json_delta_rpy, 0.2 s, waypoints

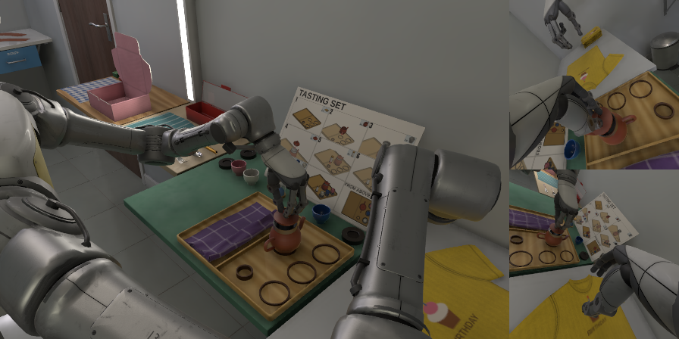R 625 -358 212, 1 1 -100, 59 81 1, 65, tips 12 11 134, 26 91 135, 7 92 135, -11 43 71. L 585 -73 128, 1 -2 -100, -32 95 -2, 7, tips 16 -37 134, 26 -59 136, 6 -62 136, -11 -46 60. Base. Camera 144 -686 698, 43 74 -52, 86 -52 -2

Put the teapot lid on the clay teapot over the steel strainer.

{"right": {"position": {"x": 0.1, "y": 0.3, "z": 0.1}, "thumb": {"thumb_x": 0.2, "thumb_y": 0.0, "thumb_z": 0.0}, "index": {"index_x": 0.0, "index_y": 0.4, "index_z": 0.0}, "ring": {"ring_x": 0.0, "ring_y": -0.1, "ring_z": 0.0}}, "left": {"position": {"x": -1.1, "y": 0.7, "z": -4.0}, "grip": 0.00, "thumb": {"thumb_x": -1.0, "thumb_y": -8.9, "thumb_z": -2.8}, "index": {"index_x": -0.8, "index_y": 3.8, "index_z": -1.3}, "middle": {"middle_x": -0.2, "middle_y": 5.6, "middle_z": -2.3}, "ring": {"ring_x": 0.0, "ring_y": 0.0, "ring_z": 0.4}}}
